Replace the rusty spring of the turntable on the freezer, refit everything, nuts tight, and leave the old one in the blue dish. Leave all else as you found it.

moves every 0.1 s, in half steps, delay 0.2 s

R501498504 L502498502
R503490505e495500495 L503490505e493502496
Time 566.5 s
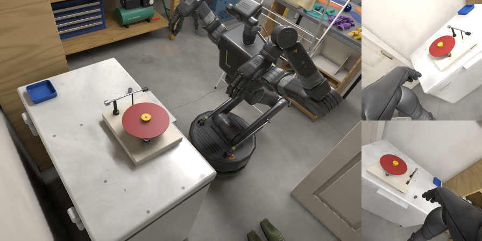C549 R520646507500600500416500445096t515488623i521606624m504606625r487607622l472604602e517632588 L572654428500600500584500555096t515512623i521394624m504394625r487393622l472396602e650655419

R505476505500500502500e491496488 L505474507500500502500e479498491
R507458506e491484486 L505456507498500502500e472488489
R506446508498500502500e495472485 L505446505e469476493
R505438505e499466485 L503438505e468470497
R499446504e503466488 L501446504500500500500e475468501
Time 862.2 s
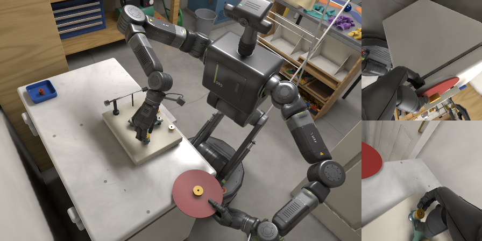C549 R488704404500600501459501409026t515526624i523567625m506568625r490540566l479539559e464634493 L551726345425476562518403485010t515465624i523440625m506440625r490457556l478459551e650690362

R498498502498460500500
R500498502
hold
hold
hold
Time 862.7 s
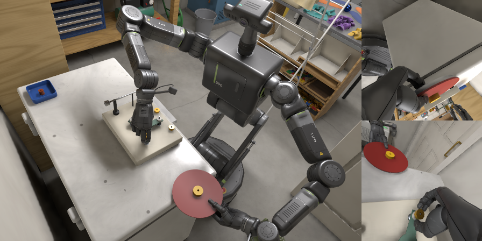C549 R487703403500600500498500400026t515526624i523567625m506568625r490540566l479539559e461638500 L551726345425476562518403485010t515465624i523440625m506440625r490457556l478459551e650690362

hold
hold
R499500504
hold
R499500504
R500498502500498500500
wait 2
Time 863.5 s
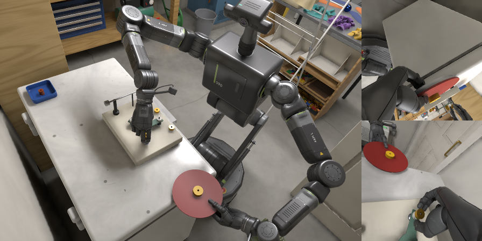C549 R487704403500600501498501400026t515526624i523567625m506568625r490540566l479539559e461638500 L551726345425476562518403485010t515465624i523440625m506440625r490457556l478459551e650690362

hold
R499498504500508500500t500504500i501497500m500495500
R499498504500520500500e506486493
R501498504500542500500i500497500m500495500
R501498504500566500500t500500501i500497500m500498500
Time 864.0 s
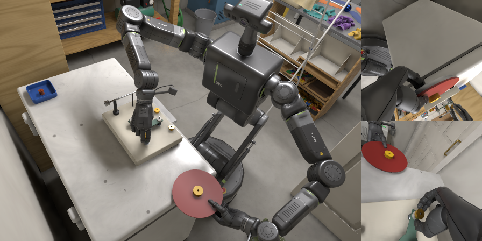C549 R487704403500600501495501400023t515528624i524566625m506565625r490540566l479539559e461638500 L551726345425476562518403485010t515465624i523440625m506440625r490457556l478459551e650690362

R502498502500586502500t501498501i500496501m500500499
R500500502500600502500t501501500i500501500m500497499e531466427
R499498504500608502500t501506498i499499499m500495498r500501498l500500499
R499498504500610500500t501511497i499497498m500494498r500500497l500500497
R502496502500612500500i499496498e553482403
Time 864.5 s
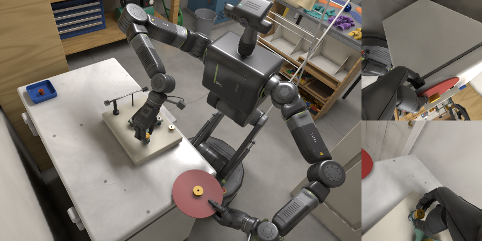C549 R487704403500600501426500433020t515529624i524564625m507563625r490540566l479539559e468630485 L551726345425476562518403485010t515465624i523440625m506440625r490457556l478459551e650690362

R500496502500612500500t501510497i499495499m499494498r500500497l501500497
R500496502500612502500r500500497
R500496502500612500500t502511497r500500497l501501498
R500496502500612500500i500497499m500496499r500500497l500500498
R499496504500612500500e534528440
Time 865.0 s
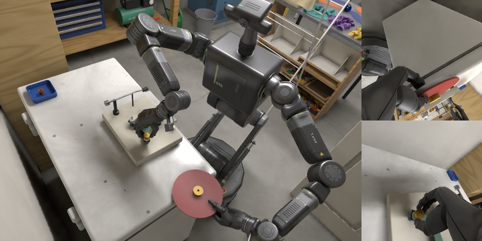C549 R487704403500600500401500516018t514529624i523563625m506562625r490540561l479540555e477628467 L551726345425476562518403485010t515465624i523440625m506440625r490457556l478459551e650690362

R499496504500612500500r500501497l500500498
R499496504500612500500
R499498504498612500500
R499498504498612500500r499501499l500501499
R499496504498610498500e494530492
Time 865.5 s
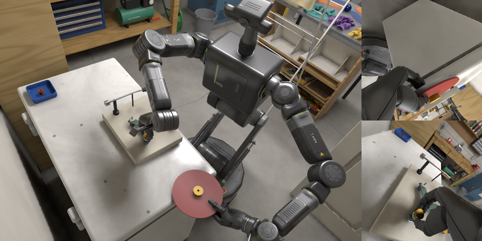C549 R487704403499600501469499595018t514529624i524562625m506562625r491541558l479540552e485638453 L551726345425476562518403485010t515465624i523440625m506440625r490457556l478459551e650690362

R499496504498610498500
R499496504498612500500r500501499l500501499
R499496506498612500500
R499496506498612500500e456500549
R499496506498614498500
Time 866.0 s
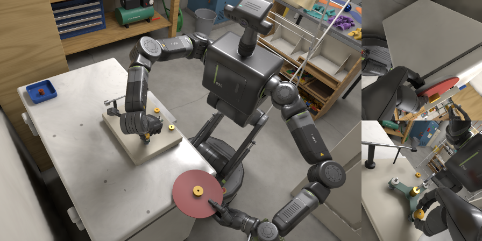C549 R487704403499600501554500584018t514529624i524562625m506562625r490542557l478542551e482643454 L551726345425476562518403485010t515465624i523440625m506440625r490457556l478459551e650690362

R499496504496612499500
R499496504496612499500
R501496506498612500500t504512497m500495498r500501499e462468596
R501496504498614500500
R499496504496612499500
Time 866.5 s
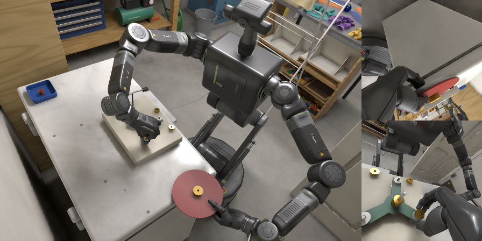C549 R487704403499600501600501501018t513529624i524562624m506562625r490542556l478542551e470641471 L551726345425476562518403485010t515465624i523440625m506440625r490457556l478459551e650690362

R499496504496612499500t503511497i500499500m499493497e491458582
R499496504496614499500
R502496502496608499500
R502496502496572501500
R500496502498532502500
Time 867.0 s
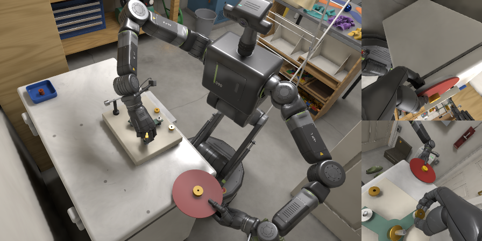C549 R487704403500600502556501417017t516531624i524563625m506563625r490543556l478542551e467628492 L551726345425476562518403485010t515465624i523440625m506440625r490457556l478459551e650690362

R500496502498508500500
Rt501509498
Rt500505499i499499500m501494498
hold
hold
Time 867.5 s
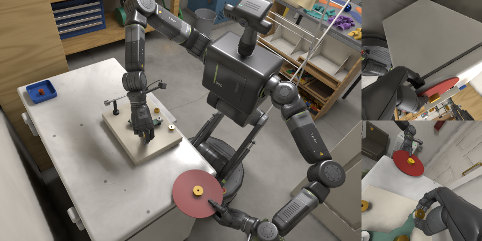C549 R487704403500600501536501407017t516531624i524562625m505563625r490543556l478542551e473618493 L551726345425476562518403485010t515465624i523440625m506440625r490457556l478459551e650690362

R500494502r500500501
hold
R502494502
Rt499507498m499494497
Rt499509498
Rt499510497i500498499m499493496r499500499
Rm500493497
Rt500511497i500497499m500492497
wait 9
R500496502500492500500t499509498i500499500m500493497
R502496502500480500500t499504499m500497499
R502496502500458500500t500500499i500501500m500501500e460562503
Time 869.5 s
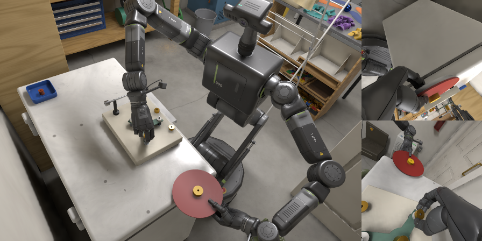C549 R487704403500600501536501407017t515530624i524562625m506562625r489543556l478542551e473618493 L551726345425476562518403485010t515465624i523440625m506440625r490457556l478459551e650690362

R500496502500434500500t500499500m500502500
R497498503500412500500t500499500i500503500m500503500
R499500504500398498500t499499500i500503500m500503500
R501500504500390498500i500503500
R502498502500388498500i500501500m500503500r500499502l500499501
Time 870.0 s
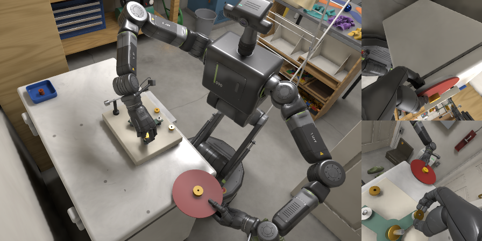C549 R487703403499600501573501431021t516527624i524564625m506564625r489543556l478542551e465633491 L551726345425476562518403485010t515465624i523440625m506440625r490457556l478459551e650690362

R502498502500390498500i500501500r501497503l501497503
R501500504500390500500i500501500r500498506l500499504e545522404
R501500504500390500500r500499504l500499503
R501498504500388500500l500501504e558506415
R501500504502388500500i500501501r500500502l501499504
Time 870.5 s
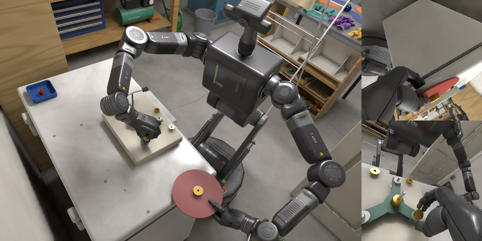C549 R487704403500600500595500532025t515526624i524566625m506568625r490540560l478540554e472645465 L551726345425476562518403485010t515465624i523440625m506440625r490457556l478459551e650690362

R499498504502388502500r500500502l501499504
R499498504500390502500r500500502
R501496504500388502500r500500502e534474477
R501496504500388502500r500500502
R499498504500390502500r500500502
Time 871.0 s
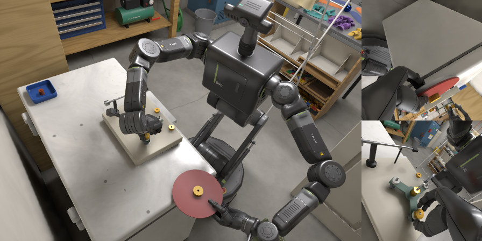C549 R487704403501600500534500594026t515526624i524568626m506568625r490540563l479539559e481645453 L551726345425476562518403485010t515465624i523440625m506440625r490457556l478459551e650690362

R499498504500390500500
R499498504500390500500e495464523
R502498502500390500500
R502498502500390500500
R501498504500392500500
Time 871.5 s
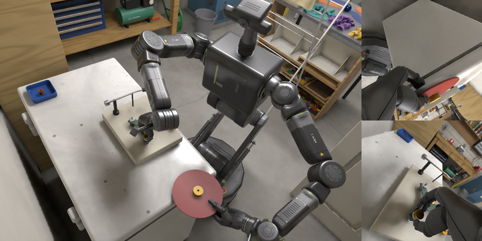C549 R487704403500600500432500573026t515526624i524568626m506568625r490540566l479539559e482634457 L551726345425476562518403485010t515465624i523440625m506440625r490457556l478459551e650690362

R499496504500390500500e465476562
R499498504500390498500
R499498504500390498500e449506581
R499498504500390500500
R499498504498390500500
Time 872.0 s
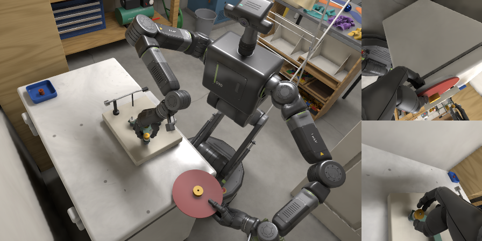C549 R487704403500600501400500493026t515526624i524568626m506568625r490540566l479539559e475630470 L551726345425476562518403485010t515465624i523440625m506440625r490457556l478459551e650690362

R501498504498390498500
R501498504500392498500
R500498502500402500500e474526570
R498498502498412498500
R498496502498430498500
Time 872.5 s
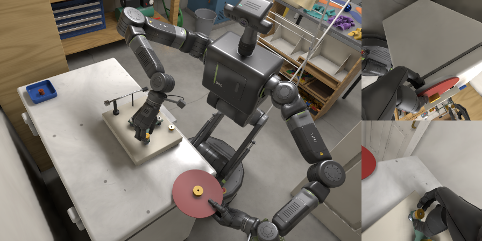C549 R488704403500600501451501413026t515526624i524568626m506568625r490540566l479539559e463637493 L551726345425476562518403485010t515465624i523440625m506440625r490457556l478459551e650690362

R498496502498462500500
R500498502498488500500
hold
hold
hold
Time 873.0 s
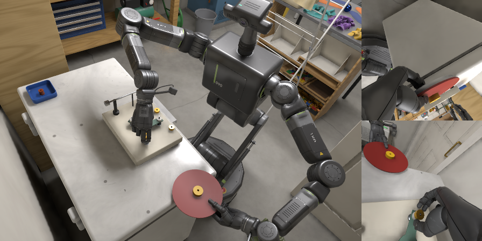C549 R487704403500600500498500400026t515526624i524568626m506568625r490540566l479539559e460641500 L551726345425476562518403485010t515465624i523440625m506440625r490457556l478459551e650690362

hold
hold
R499500506
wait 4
Ri500498500
R500498502500508500500t500505500i500493500m500495500
R500498502500518500500
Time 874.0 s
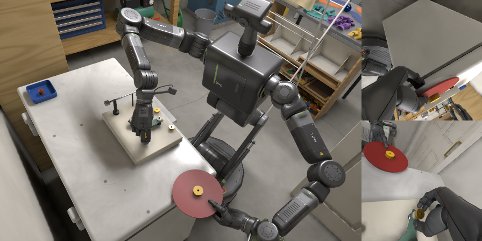C549 R487704403500600500498500400026t515526624i524568626m506568625r490540566l479539559e460641501 L551726345425476562518403485010t515465624i523440625m506440625r490457556l478459551e650690362

R501498504500542500500i500493499m500495500
R501498504500566500500t500499500i500498499m500495500
R501500504502590500500t500503499i499495499m500498499
R499498504502606500500t501510497i498493498m500495497r500500498l500501499
R499498504500614502500t502517495i498489497m500492496r500500497l501500497
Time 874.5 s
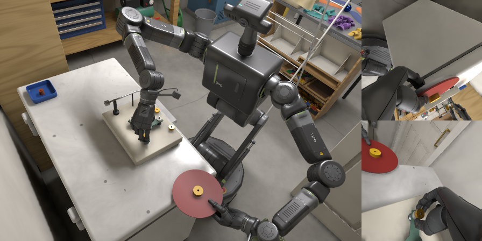C549 R487704403500600500470500404019t515529625i524563626m506564626r490540566l479539559e461639497 L551726345425476562518403485010t515465624i523440625m506440625r490457556l478459551e650690362

R499498504500616502500t502518494i498488496m500491496
R499498504500616502500t501512497i499492498m500494498r500500497l501501497
R499498504502614502500t501513497m499493498r500500497l501501497e552492407
R499496506502614502500t501512497m499494498
R501498506500616500500r500500497l500500498
